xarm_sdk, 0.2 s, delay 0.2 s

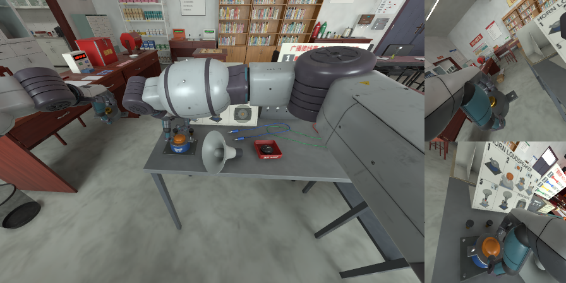R 719 228 879, 0 0 -100, 85 -52 0, 38, tips 22 18 144, 22 98 145, 9 54 93. L 721 518 968, 32 16 -93, -89 -30 -36, 68, tips 22 -14 153, 30 -101 155, 6 -102 155. Base. Camera 252 12 1273, 74 11 -66, 14 -99 0
right.set_servo_cartesian([718.8, 228.1, 879.0, -179.8, 0.1, 58.6])
right.set_gripper_position(270)
right.move_thumb(21.7, 18.0, 143.8)
right.move_index(22.3, 98.1, 145.0)
right.move_middle(8.7, 54.2, 92.8)
left.set_servo_cartesian([720.6, 518.4, 967.5, -159.1, 2.7, -70.3])
left.set_gripper_position(483)
left.move_thumb(21.5, -13.6, 153.3)
left.move_index(30.1, -101.4, 154.8)
left.move_middle(5.6, -101.9, 154.8)
base.move(0.0, 0.0, 0.0)

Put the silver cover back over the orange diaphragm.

right.set_servo_cartesian([716.7, 198.0, 949.5, -180.2, -0.4, 70.5])
right.move_thumb(21.6, 18.7, 143.8)
right.move_index(21.8, 98.4, 145.0)
right.move_middle(8.7, 54.2, 92.9)
left.set_servo_cartesian([720.5, 518.1, 968.4, -159.1, 2.7, -70.3])
left.set_gripper_position(373)
left.move_thumb(23.3, -35.7, 151.3)
left.move_index(29.5, -86.5, 153.5)
left.move_middle(6.4, -94.0, 153.6)
base.move(0.1, 0.0, 0.0)
